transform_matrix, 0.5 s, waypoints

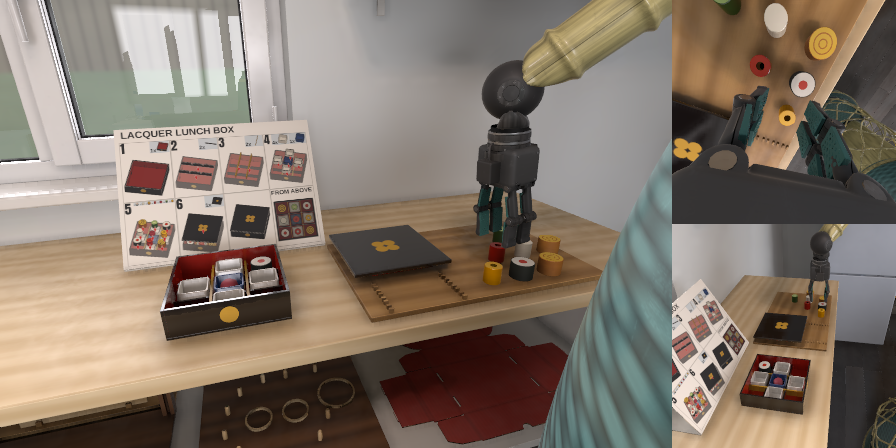R 605 -120 101, 0 -7 -100, -97 -26 1, 50. Base. Camera 29 233 356, 93 -10 -36, -11 -99 -3
matrix: 0.259 -0.966 0.005 0.605 -0.963 -0.259 -0.072 -0.120 0.071 0.014 -0.997 0.101; gripper: 0.050
base: 0.000 0.000 0.000

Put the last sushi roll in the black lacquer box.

matrix: 0.144 -0.990 0.012 0.597 -0.982 -0.144 -0.120 -0.182 0.120 0.006 -0.993 0.082
